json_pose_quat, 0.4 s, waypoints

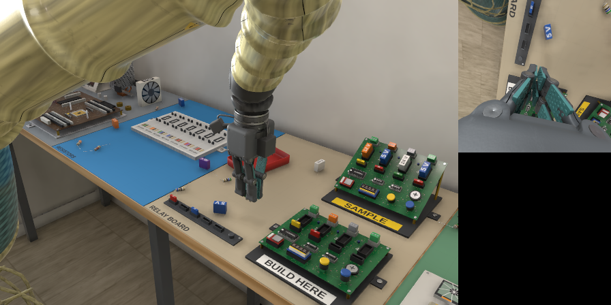R 546 -328 107, 0 2 -100, 99 11 0, 4. Base. Camera 55 -838 556, 58 67 -46, 76 -65 0
{"arm": {"position": [0.546, -0.328, 0.107], "rotation": [0.005, -0.668, -0.744, -0.006], "gripper": 0.004}, "base": [0.000, 0.000, 0.000]}

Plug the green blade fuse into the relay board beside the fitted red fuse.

{"arm": {"position": [0.599, -0.465, 0.098], "rotation": [0.000, -0.668, -0.744, -0.003], "gripper": 0.000}}
